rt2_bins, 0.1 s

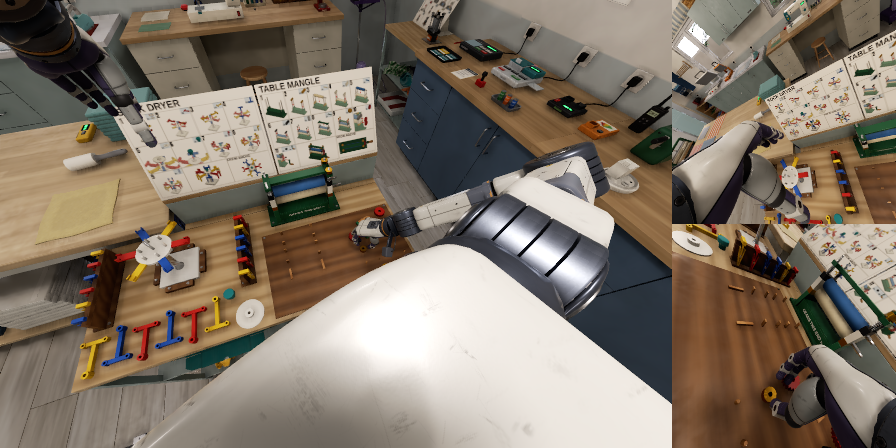R 337 -363 55, 0 0 -100, 91 41 0, 28, tips 15 26 124, 24 68 126, 7 69 125, -10 40 66, -22 40 59. L 563 -5 569, 0 0 -100, -100 0 0, 96, tips 15 12 123, 21 -106 124, 4 -106 125, -13 -107 122, -28 -104 102. Base. Head -39 57. Camera 104 -44 782, 42 -34 -84, -63 -78 0

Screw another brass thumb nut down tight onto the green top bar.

0 128 128 128 128 128 128 181 128 128 128 128 128 128 128 128 128 128 128 128 128 128 128 128 128 128 128 128 128 0 128 128 128 128 128 128 128 128 128 128 128 128 128 128 128 128 128 128 128 128
